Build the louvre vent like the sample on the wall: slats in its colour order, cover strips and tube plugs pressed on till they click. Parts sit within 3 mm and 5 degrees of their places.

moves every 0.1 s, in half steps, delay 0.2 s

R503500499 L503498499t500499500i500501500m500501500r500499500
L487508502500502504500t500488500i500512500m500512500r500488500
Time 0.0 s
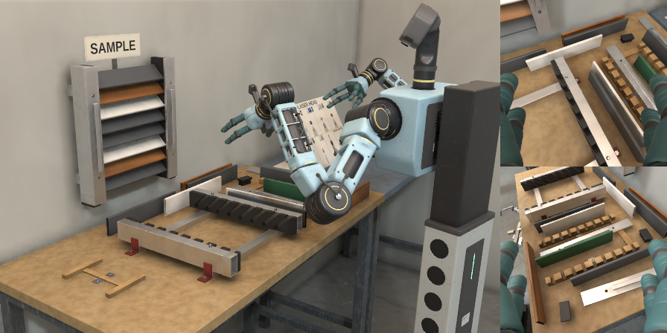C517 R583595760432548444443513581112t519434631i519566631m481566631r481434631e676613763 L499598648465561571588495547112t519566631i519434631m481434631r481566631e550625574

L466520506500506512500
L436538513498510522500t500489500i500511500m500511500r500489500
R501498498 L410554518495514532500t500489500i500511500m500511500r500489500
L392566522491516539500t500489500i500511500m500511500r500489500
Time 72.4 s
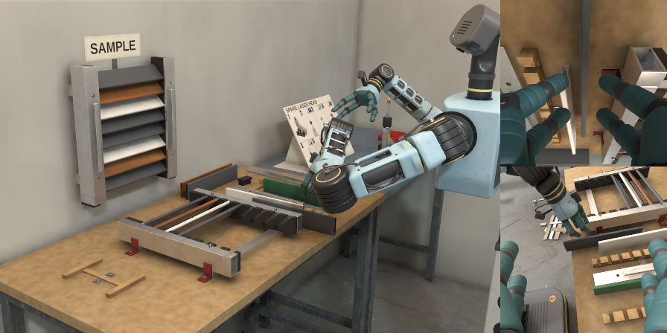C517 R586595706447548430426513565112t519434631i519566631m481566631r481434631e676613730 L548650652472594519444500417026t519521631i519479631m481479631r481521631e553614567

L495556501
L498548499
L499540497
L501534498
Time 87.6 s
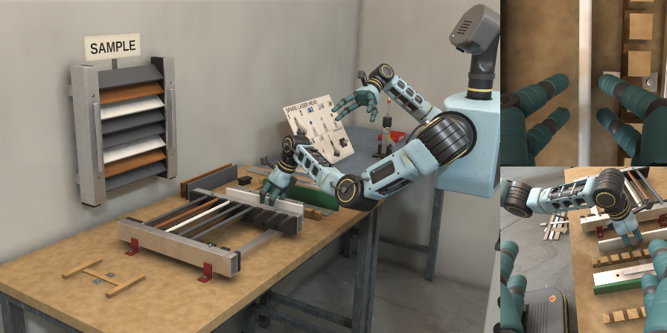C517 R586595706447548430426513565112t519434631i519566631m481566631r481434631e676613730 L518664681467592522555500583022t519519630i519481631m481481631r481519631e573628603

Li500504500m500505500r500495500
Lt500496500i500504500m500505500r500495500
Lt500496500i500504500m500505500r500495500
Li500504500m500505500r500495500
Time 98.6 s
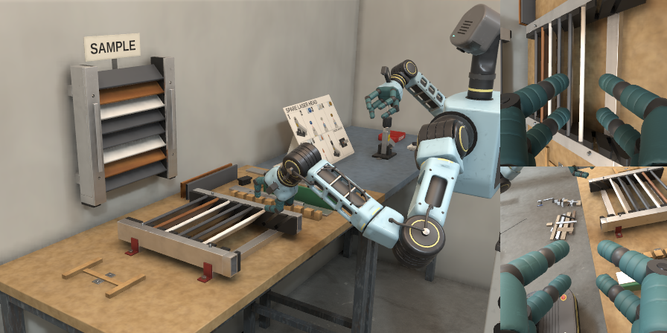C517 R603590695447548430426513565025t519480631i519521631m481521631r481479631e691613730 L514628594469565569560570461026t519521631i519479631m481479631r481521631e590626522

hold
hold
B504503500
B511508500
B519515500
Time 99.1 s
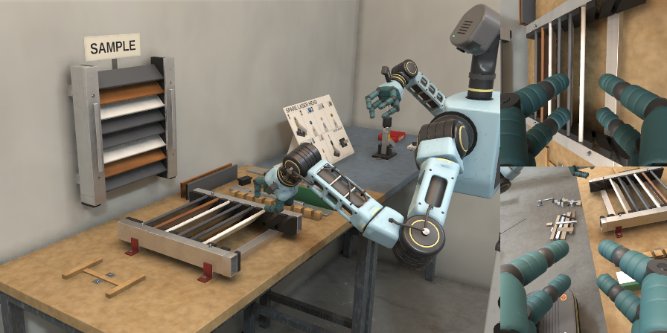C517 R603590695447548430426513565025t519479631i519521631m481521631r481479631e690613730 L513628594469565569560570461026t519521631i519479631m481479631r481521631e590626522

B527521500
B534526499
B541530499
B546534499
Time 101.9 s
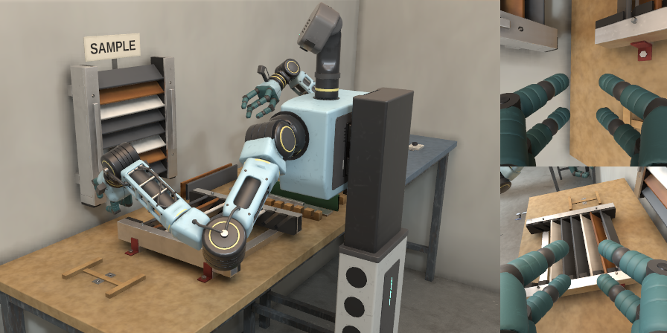C517 R503590690446548431426513566025t519479631i519521631m481521631r481479631e591613724 L412628589470565569560570460026t519521631i519479631m481479631r481521631e489626517

R494516522508498495500t500504500i500496500m500496500r500503500
R485532545518496490500t500505500i500495500m500495500r500504500
R475550573528494484500t500505500i500495500m500495500r500504500
R469562591536494479500t500503500i500496500m500496500r500504500
R466568601539494477500t500507497i500489496m500489496r500510496
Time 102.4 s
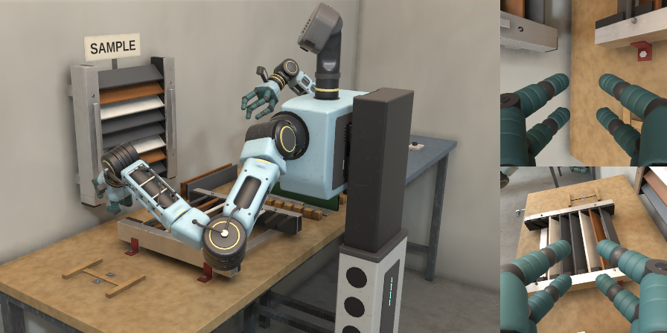C517 R501593694449553432426512566018t519483631i519518631m481518631r481482631e588611725 L412628589470565569560570460026t519521631i519479631m481479631r481521631e489626517

R465572602540492475500t500501500i500498500m500498500r500502500
R464574604541492473500
R464574604543492474500e437468509
R464574604543494474500e442462507
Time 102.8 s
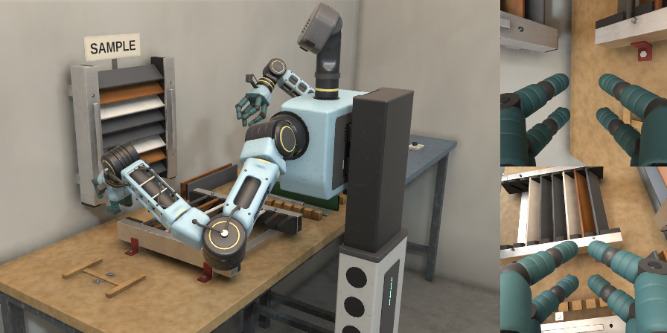C517 R496604710459571442424508564008t519487630i519511630m481511630r481488630e579607727 L412628590470565569560570460026t519521631i519479631m481479631r481521631e489626517

R464574604542494476500e441464505
R465574605542494476500i500501500m500501500
R465576605543492474500
R463574606545492476500
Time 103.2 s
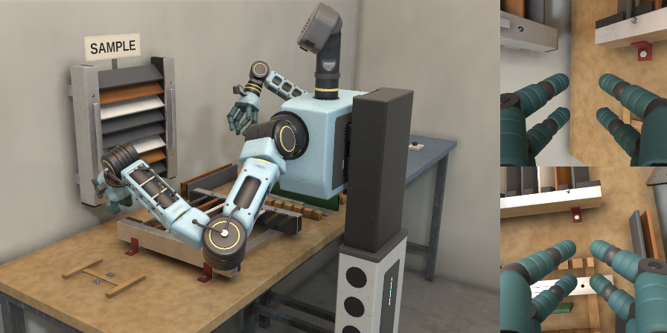C517 R490616726472586457422506562011t519486631i519514631m481514631r481486631e569602728 L412628589470565569560570460026t519521631i519479631m481479631r481521631e489626517

R464574604545492476500
R461574605544492477500
R463574601544492477500
R467568594541492478500
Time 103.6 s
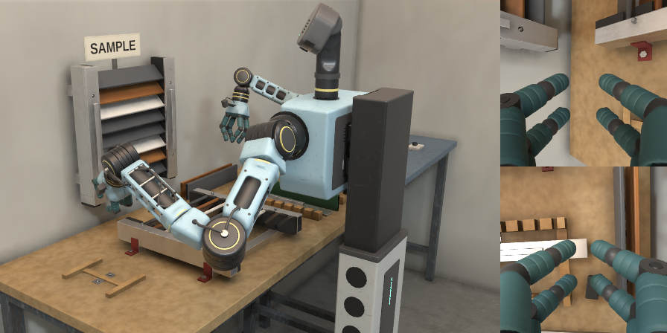C517 R484629743486596476420503560012t519486631i519514631m481514631r481486631e557598726 L412628589470565569560570460026t519521631i519479631m481479631r481521631e489626517

R473558580536494482500
R483538555526496488500
hold
hold
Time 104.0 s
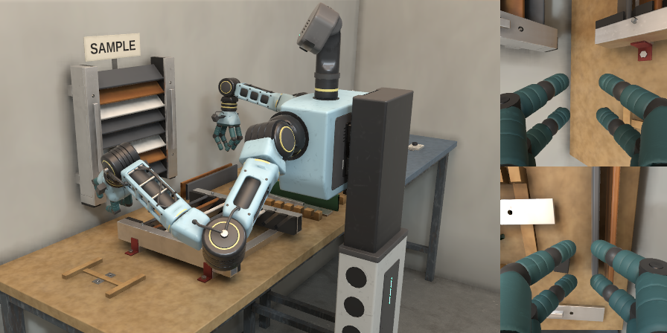C517 R479640758498600495418502557012t519486631i519514631m481514631r481486631e544594721 L412628589470565569560570460026t519521631i519479631m481479631r481521631e489626517

hold
hold
hold
R503522499
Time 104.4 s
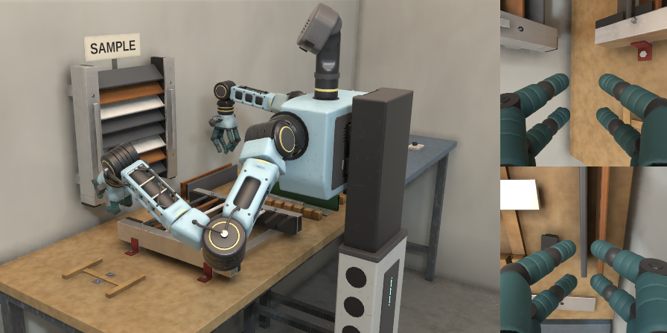C517 R478641761500600500417500556012t519486631i519514631m481514631r481486631e543593720 L412628589470565569560570460026t519521631i519479631m481479631r481521631e489626517

R503546499
R503570499
R503580499
R504570498
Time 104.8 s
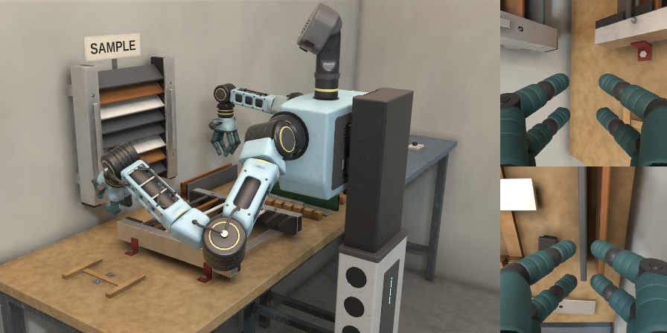C517 R478647761500600500417500556012t519486631i519514631m481514631r481486631e543595719 L412628589470565569560570460026t519521631i519479631m481479631r481521631e489626517

R504556498
R504542498
R503534499
R503522499
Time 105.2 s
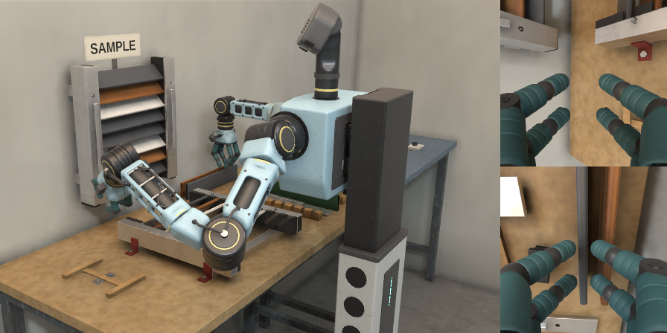C517 R478657761500600500417500556012t519486631i519514631m481514631r481486631e542599718 L412628589470565569560570460026t519521631i519479631m481479631r481521631e489626517

hold
hold
Rt500505500i500495500m500495500r500504500
hold
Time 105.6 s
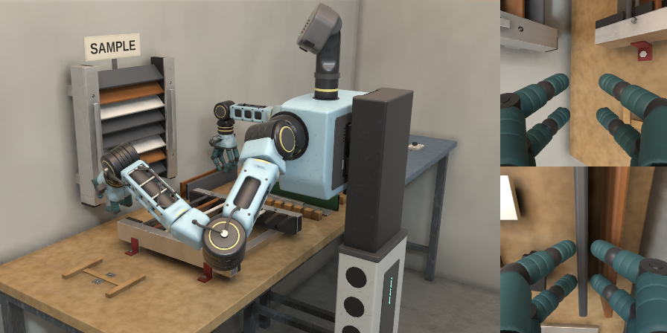C517 R478660761500600500417500556012t519486631i519514631m481514631r481486631e541600717 L412628589470565569560570460026t519521631i519479631m481479631r481521631e489626517

Rt500505500r500504500
Rt500501500i500499500m500499500r500500501
Rt500506497i500492496m500492496r500507497
Rt500511495i500485493m500485493r500514493
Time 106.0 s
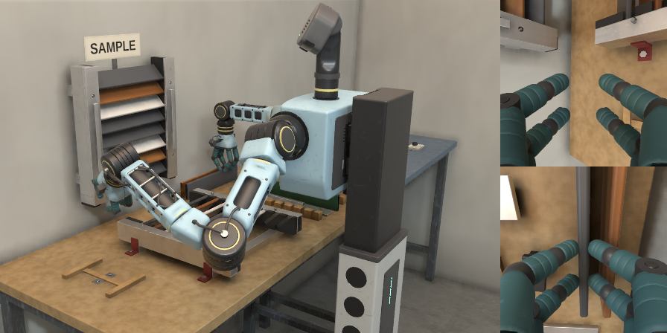C517 R478660761500600500417500556007t519489632i519512632m481512632r481488631e541600717 L412628589470565569560570460026t519521631i519479631m481479631r481521631e489626517

Rt500514493i500480490m500480490r500519490
hold
Rt500512494m500482491
Rr500517492
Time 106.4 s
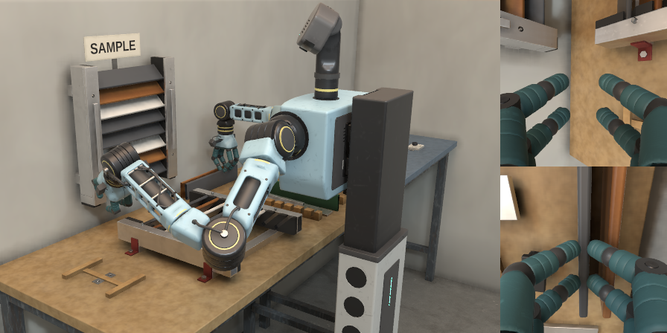C517 R478660761500600500417500556004t519490631i519511631m481510631r481490630e541600717 L412628589470565569560570460026t519521631i519479631m481479631r481521631e489626517

hold
hold
R500498493
R495498485
R491498480
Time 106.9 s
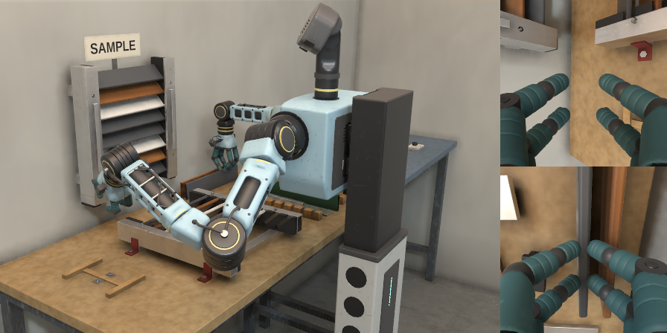C517 R478660761500600500417500556004t519491630i519511631m481510631r481490630e541600717 L412628589470565569560570460026t519521631i519479631m481479631r481521631e489626517

R488498477
R485498470
R479498462
R472498453
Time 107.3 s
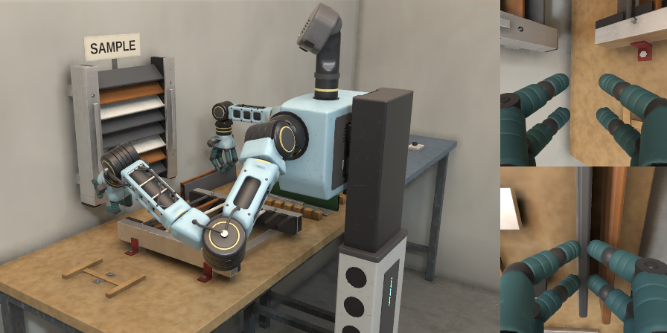C517 R476660757500600500417500556004t519491630i519511631m481510631r481490630e541601717 L412628589470565569560570460026t519521631i519479631m481479631r481521631e489626517

R466500445
R462500438
R462500435500500500500
R462498435e477498479
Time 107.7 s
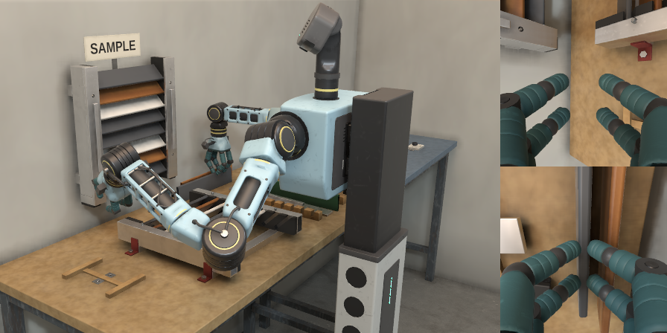C517 R471660750500600500417500556004t519491630i519511631m481510631r481490630e539602715 L412628589470565569560570460026t519521631i519479631m481479631r481521631e489626517

R461498437
R461498437
R461498437
R461498437
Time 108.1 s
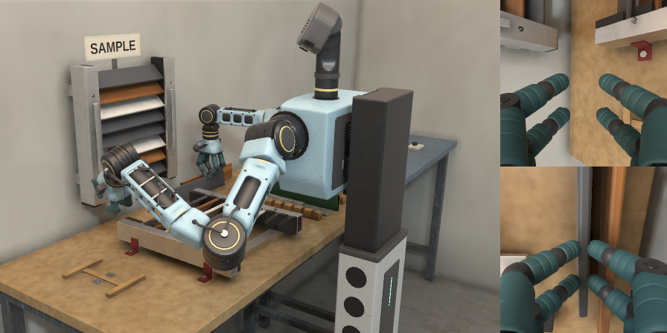C517 R464660740500600500417500556004t519491630i519511631m481510631r481490630e535602712 L412628589470565569560570460026t519521631i519479631m481479631r481521631e489626517

R462498438
R465498442
R469498447
R479498464
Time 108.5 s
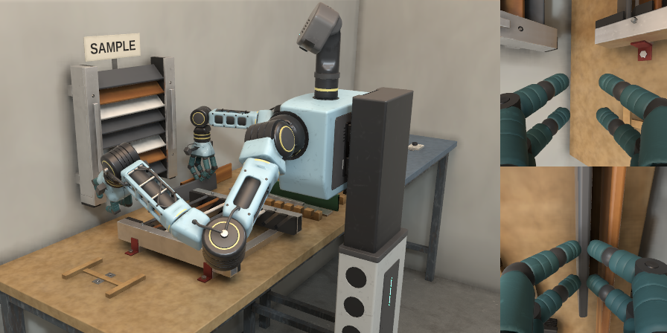C517 R457660730500600500417500556004t519491630i519511631m481510631r481490630e530602707 L412628589470565569560570460026t519521631i519479631m481479631r481521631e489626517

hold
R500500493
Rt500511496i500480490
hold
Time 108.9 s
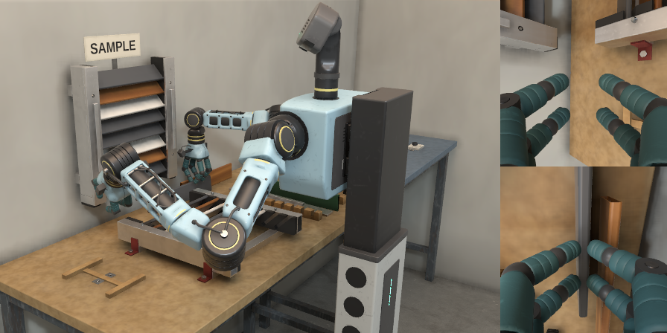C517 R454660726500600500417500556004t519491630i519511631m481510631r481490630e528601704 L412628589470565569560570460026t519521631i519479631m481479631r481521631e489626517

hold
hold
hold
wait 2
R504500500
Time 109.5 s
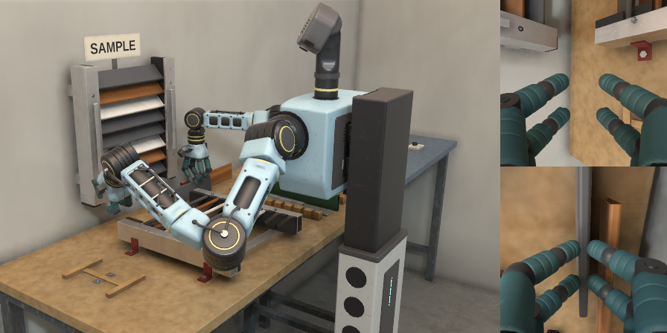C517 R454660726500600500417500556004t519490631i519511631m481510631r481490630e528602704 L412628589470565569560570460026t519521631i519479631m481479631r481521631e489626517

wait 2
R504500500t500508496i500485492m500486493r500513494
Rt500503499i500495498m500495498r500504498
Rt500499500i500501500m500501500r500499500
Rt500497500i500503500m500503500r500497500
Rt500496500i500504500m500504500r500496500
Rr500497500
Ri500501500m500501500r500499500
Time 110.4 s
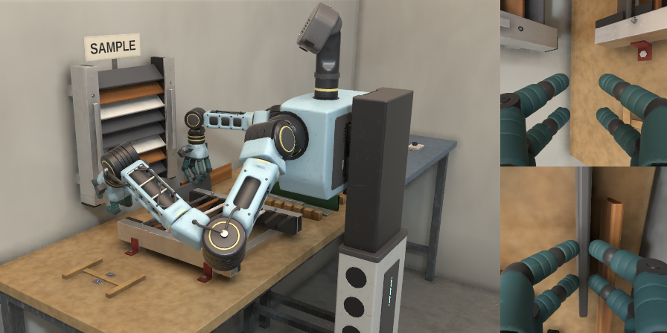C517 R454660726500600500417500556009t519488631i519513631m481513631r481487630e528602704 L412628589470565569560570460026t519521631i519479631m481479631r481521631e489626517

Rt500499500m500501500
R504494500t500499500r500500501
R504476500i500501500
R505454503502500501500t500494500i500506500m500506500r500494500
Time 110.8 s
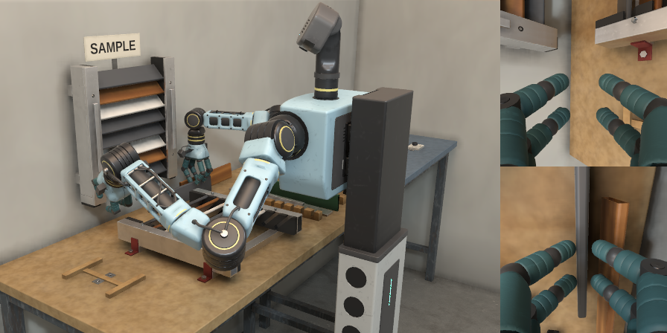C517 R454660726500600500417500556013t519485631i519515631m481515631r481485630e528602704 L412628589470565569560570460026t519521631i519479631m481479631r481521631e489626517

R517438519505500508500t500494500m500506500r500493500
R532432540511500516500i500505500
R550442565517500526500i500503500m500503500e597514583
R561454581520500533500t500499500e617518586
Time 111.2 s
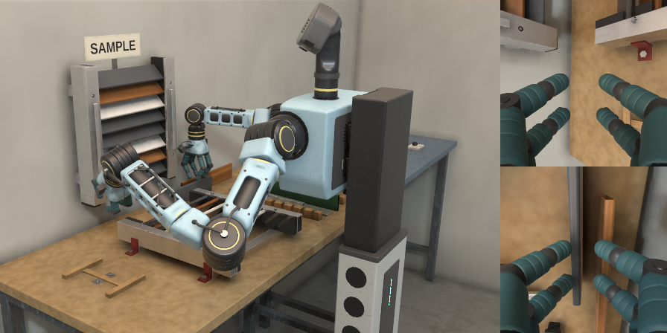C517 R455653727498600502417498556023t519480631i519520631m481519631r481481631e532601709 L412628589470565570560570460026t519521631i519479631m481479631r481521631e489626517

R568464589522500537500e626516577
R568470589523498535500
R561474578521498531500
R549480562517498526500
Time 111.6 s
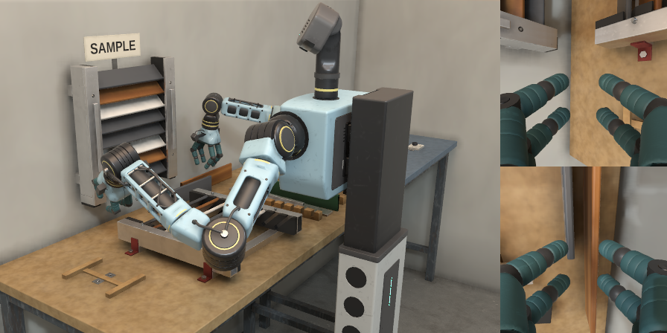C517 R463646740481597513420477555027t519479631i519522631m481521631r481478631e551604722 L412628589470565570560570460026t519521631i519479631m481479631r481521631e489626517

R532486540511500516500
R517492522507500509500
hold
hold
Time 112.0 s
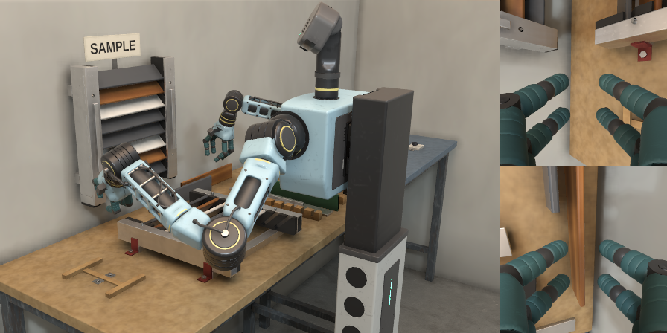C517 R470643749468592521423462552027t519479631i519522631m481521631r481478631e563605726 L412628589470565569560570460026t519521631i519479631m481479631r481521631e489626517

hold
hold
hold
hold
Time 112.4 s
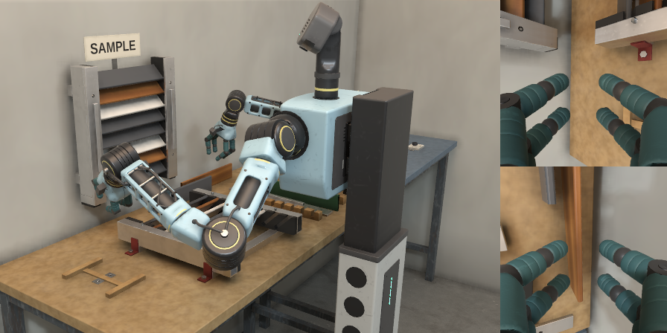C517 R471643750468592522424461551027t519479631i519522631m481521631r481478631e563605726 L412628589470565569560570460026t519521631i519479631m481479631r481521631e489626517

R496516502
R489536507
R481558512
R476568516
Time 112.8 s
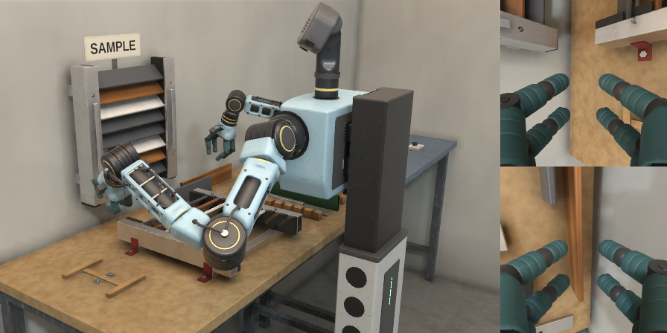C517 R470644750468592522424461551027t519479631i519522631m481521631r481478631e562605726 L412628589470565569560570460026t519521631i519479631m481479631r481521631e489626517

R480570514501500503500
R487564511
R495556504
R501548503
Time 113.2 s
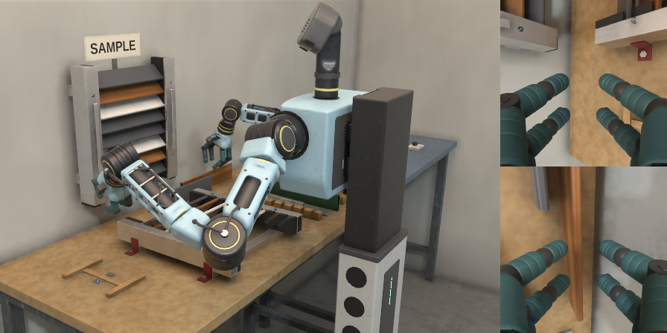C517 R467654753468592522424461552027t519479631i519522631m481522631r481478631e559609723 L412628589470565569560570460026t519521631i519479631m481479631r481521631e489626517

R502540501
R503534499
hold
R503512499
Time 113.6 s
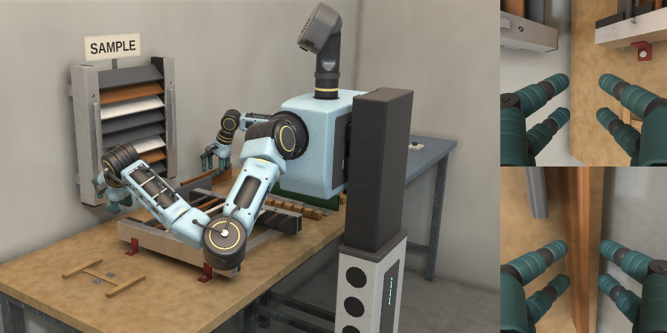C517 R466662753467592522424460551027t519479631i519522631m481522631r481478631e559611722 L412628589470565569560570460026t519521631i519479631m481479631r481521631e489626517

hold
Rt500505500i500495500m500495500r500505500
hold
Rt500505500i500495500m500495500r500505500
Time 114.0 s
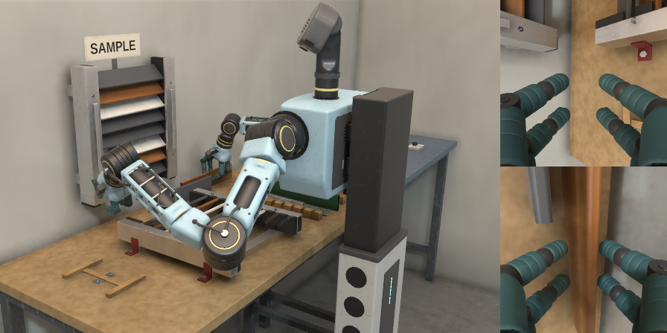C517 R466664753467592522424460551027t519479631i519522631m481521631r481478631e559612722 L412628589470565569560570460026t519521631i519479631m481479631r481521631e489626517

Rt500505500i500495500m500495500r500505500
Rt500505500i500495500m500495500r500505500
Rt500505500i500495500m500495500r500505500
Rt500505500i500495500m500495500r500505500
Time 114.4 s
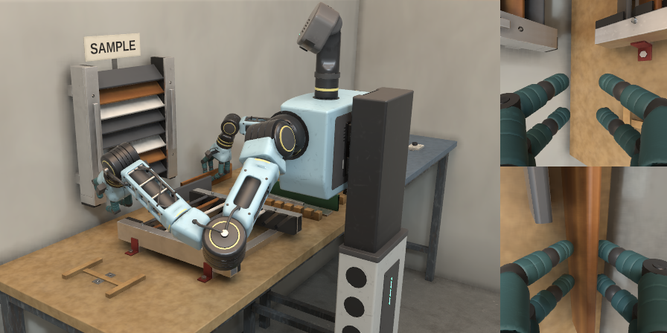C517 R466664753467592522424460551014t519485631i519516631m481515631r481484631e559612722 L412628589470565569560570460026t519521631i519479631m481479631r481521631e489626517

Rt500500499i500499500m500499500r500505500
Rt500504498i500494497m500493497r500506497
Rt500512494i500482491m500481491r500517491
Rt500519491i500472484m500472484r500527484
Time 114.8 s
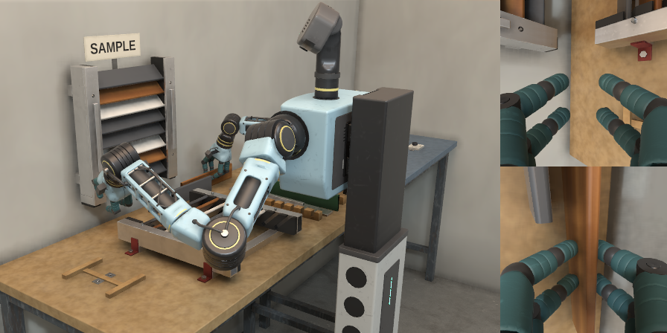C517 R466664753467592522424460551010t519488631i519513632m481513632r481488632e559612722 L412628589470565569560570460026t519521631i519479631m481479631r481521631e489626517

Rt500520489i500472483m500471483r500529482
Ri500473484m500473484
hold
Rt500519490
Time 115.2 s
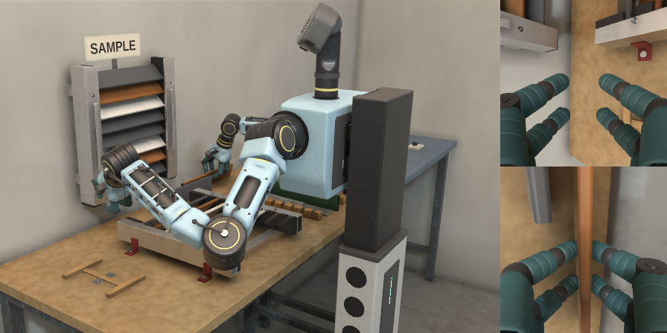C517 R466664753467592522424460551004t519490630i519510630m481510630r481489631e559612722 L412628589470565569560570460026t519521631i519479631m481479631r481521631e489626517

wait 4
R501496498
hold
hold
R501468498
R501436498
R503398499
R503376499e494452518
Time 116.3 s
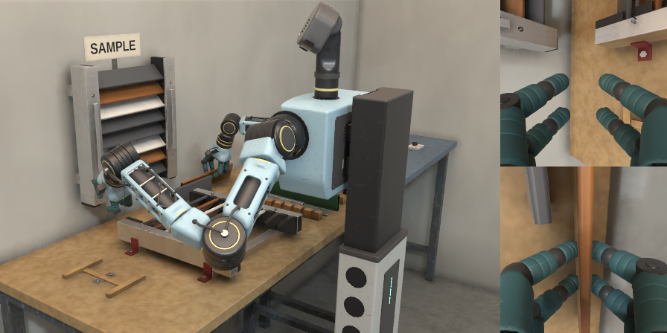C517 R466662753467592522424460551004t519490630i519510630m481510630r481490631e559611722 L412628589470565569560570460026t519521631i519479631m481479631r481521631e489626517

R503376499
R503392499
R503428499
R503460499
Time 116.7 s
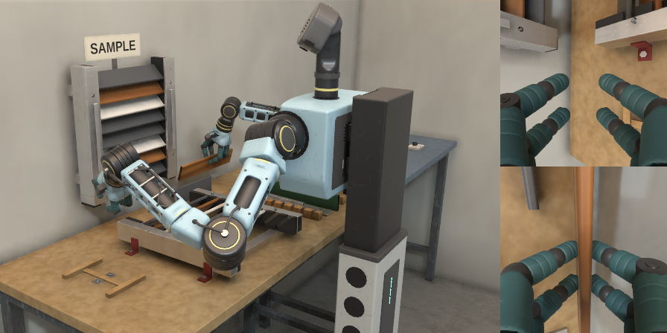C517 R466644753467592522424460551004t519490630i519510630m481510630r481490631e558604725 L412628589470565569560570460026t519521631i519479631m481479631r481521631e489626517

Rr500529481
hold
hold
hold
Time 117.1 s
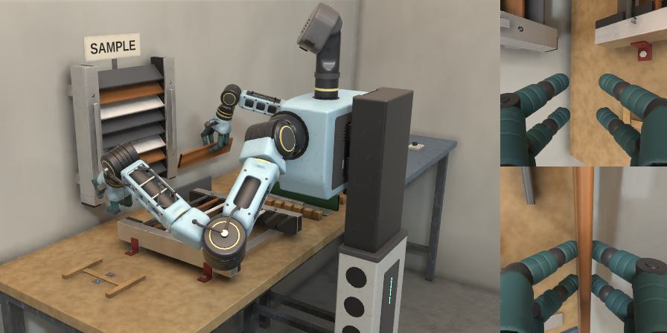C517 R466638753467592522424460551004t519490630i519510630m481510630r481490630e558602725 L412628589470565569560570460026t519521631i519479631m481479631r481521631e489626517

B498501500
B492503500
B483507500
B474512500
B466516500
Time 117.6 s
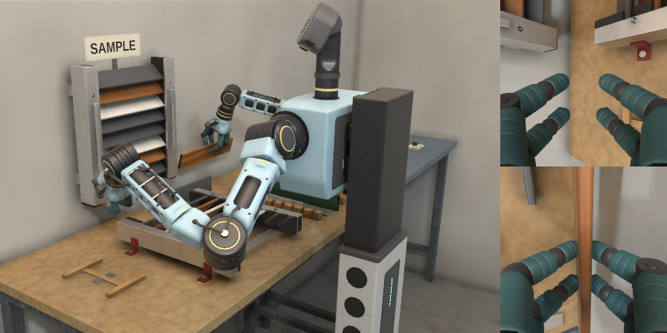C517 R467638752467592522424460551004t519490630i519510630m481510630r481490630e560602722 L413629588470566569560570460026t519521631i519479631m481479631r481521631e491626514

B459519501
B452521501
R501498498 B446524501
B442526500
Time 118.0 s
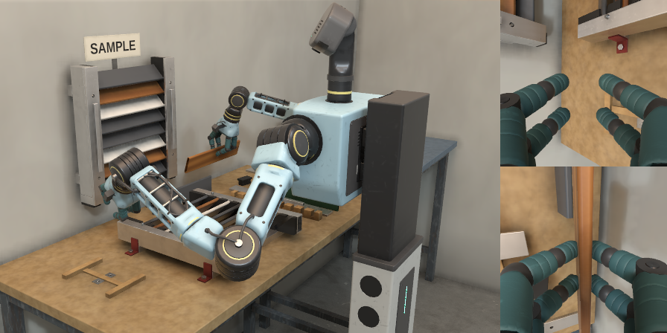C517 R476638737467592522424460551004t519490630i519510630m481510630r481490630e569602707 L422628573469565569560570460026t519521631i519479631m481479631r481521631e501626498

B439528500
B436529501
B435529501
B436528501
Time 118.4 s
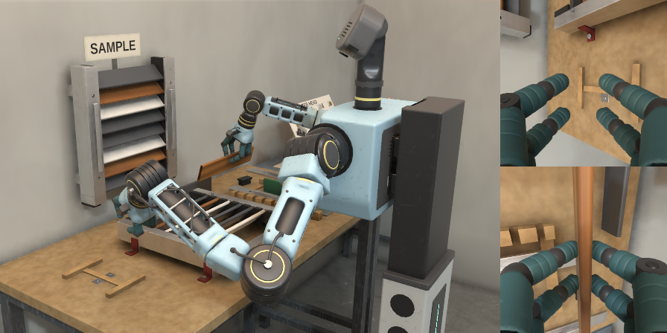C517 R490638713467592522424460551004t519490630i519510630m481510630r481490630e584602682 L437628550469565569560570460026t519521631i519479631m481479631r481521631e515626474

B438528501
B441527501
B445525500
B451522500
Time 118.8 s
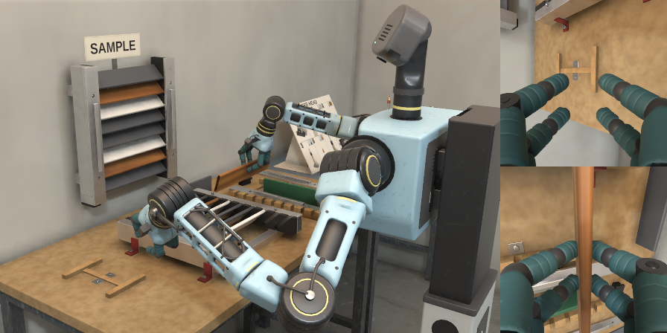C517 R505637687467592522424460551004t519490630i519510630m481510630r481490630e598602657 L452628524469565569560570461026t519521631i519479631m481479631r481521631e531626449

Ri500474485r500530481 B457519500
B464516500
B472512500
B481508501
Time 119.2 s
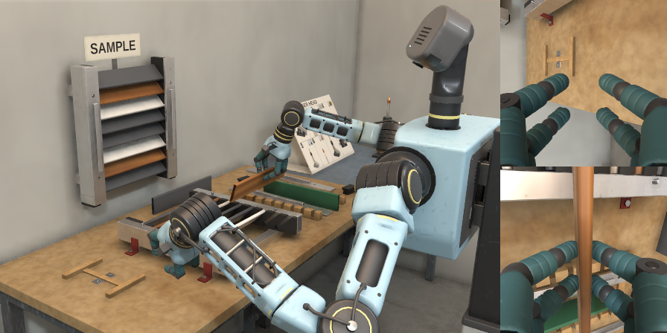C517 R517637668467592522424460551004t519490630i519510630m481510630r481490630e609602640 L464628504469565569560570461026t519521631i519479631m481479631r481521631e542626431

B490505501
hold
hold
hold
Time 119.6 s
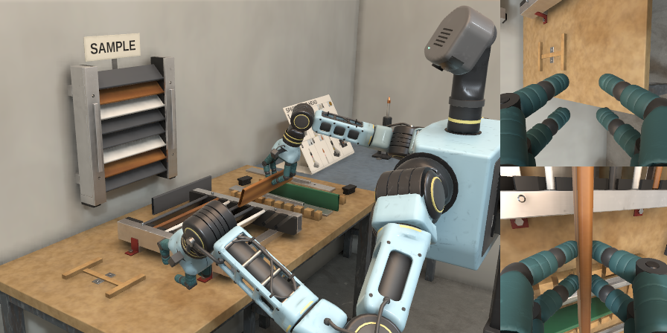C517 R521637662467592522424460551004t519490630i519510630m481510630r481490630e612602635 L468628498469565569560570461026t519521631i519479631m481479631r481521631e545626426

hold
hold
hold
hold
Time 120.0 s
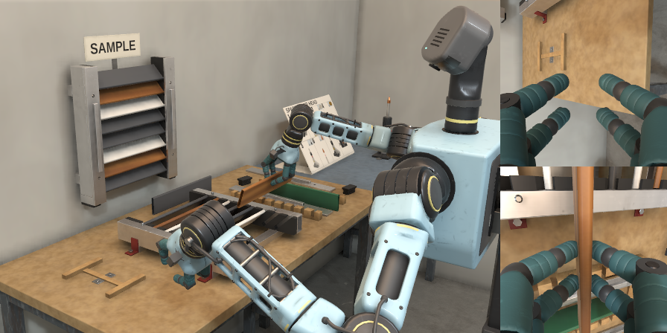C517 R520638662467592522424460551004t519490630i519510630m481510630r481490630e612602635 L468628498469565569560570461026t519521631i519479631m481479631r481521631e545626426

hold
hold
hold
hold
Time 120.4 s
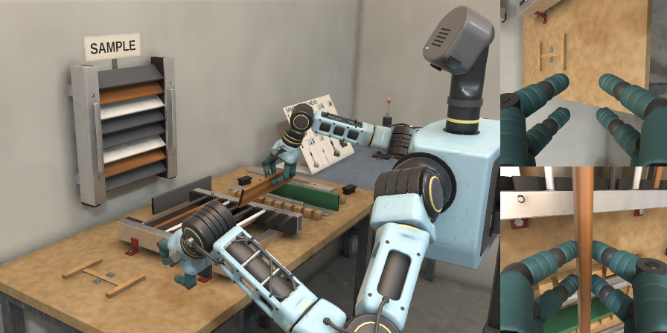C517 R520638662467592522424460551004t519490630i519510630m481510630r481490630e612602635 L468628498469565569560570461026t519521631i519479631m481479631r481521631e545626426

R502498469505500508500
R500496433512502514500
R501496393519502523500
R501494366523502528500
